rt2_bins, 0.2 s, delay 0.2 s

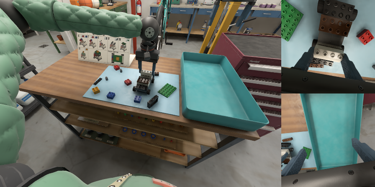R 736 -304 297, 0 0 -100, 0 -100 0, 110. L 638 30 78, 0 0 -100, 20 98 0, 63. Camera 142 7 416, 69 8 -72, 11 -99 0

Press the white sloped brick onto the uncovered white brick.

0 128 128 128 128 128 128 0 127 128 125 128 128 128 133
